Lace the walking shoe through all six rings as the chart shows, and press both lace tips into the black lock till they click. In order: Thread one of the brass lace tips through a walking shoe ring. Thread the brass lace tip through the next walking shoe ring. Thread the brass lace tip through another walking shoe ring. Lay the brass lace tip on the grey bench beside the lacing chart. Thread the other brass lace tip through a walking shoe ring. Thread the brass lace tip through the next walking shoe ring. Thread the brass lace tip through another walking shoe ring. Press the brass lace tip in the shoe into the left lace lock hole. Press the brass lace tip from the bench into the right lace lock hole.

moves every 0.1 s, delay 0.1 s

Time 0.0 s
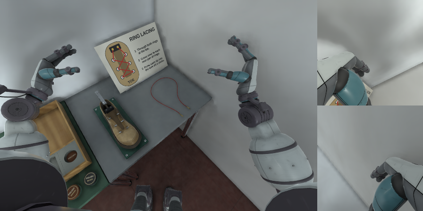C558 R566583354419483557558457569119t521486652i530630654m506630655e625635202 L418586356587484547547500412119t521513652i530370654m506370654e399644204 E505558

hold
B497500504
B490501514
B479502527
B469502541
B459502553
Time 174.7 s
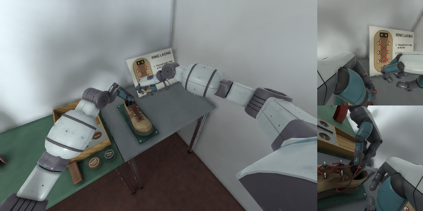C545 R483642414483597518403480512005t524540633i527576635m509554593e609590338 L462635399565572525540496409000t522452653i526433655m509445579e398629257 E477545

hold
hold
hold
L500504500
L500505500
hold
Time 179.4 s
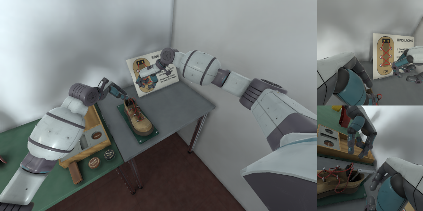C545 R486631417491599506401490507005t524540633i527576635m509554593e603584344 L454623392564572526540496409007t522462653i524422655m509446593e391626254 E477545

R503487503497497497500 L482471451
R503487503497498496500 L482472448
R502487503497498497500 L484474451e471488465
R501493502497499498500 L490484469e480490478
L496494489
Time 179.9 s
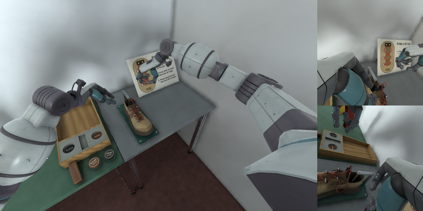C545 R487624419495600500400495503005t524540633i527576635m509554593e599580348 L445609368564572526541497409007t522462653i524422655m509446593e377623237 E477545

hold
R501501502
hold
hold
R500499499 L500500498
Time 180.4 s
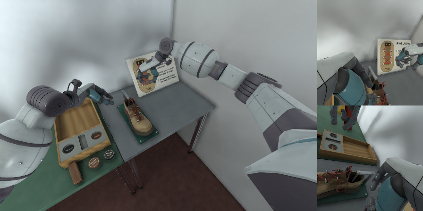C545 R487624419496600499400496504005t524540633i527576635m509554593e598580347 L445609367564572525540496409007t522462653i524422655m509446593e375621234 E477545

R500499499 L500500498
hold
hold
hold
hold
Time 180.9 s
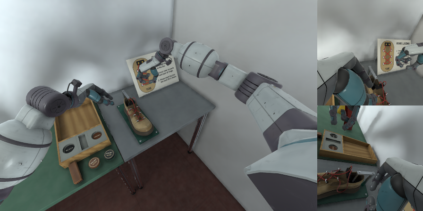C545 R487624418496600499400496504005t524540633i527576635m509554593e598580348 L445609366564572525540496409007t522462653i524422655m509446593e375621234 E477545

hold
hold
hold
hold
hold
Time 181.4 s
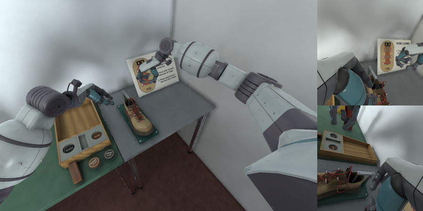C545 R487624418496600499400496504005t524540633i527576635m509554593e598580348 L445609366564572525540496409007t522462653i524422655m509446593e375621234 E477545

hold
hold
hold
hold
hold
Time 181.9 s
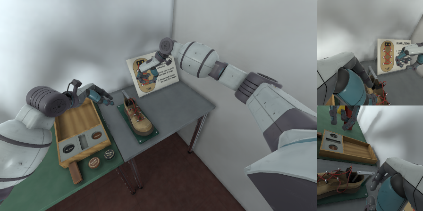C545 R487624418496600499400496504005t524540633i527576635m509554593e598580348 L445609366564572525540496409007t522462653i524422655m509446593e375621234 E477545

done
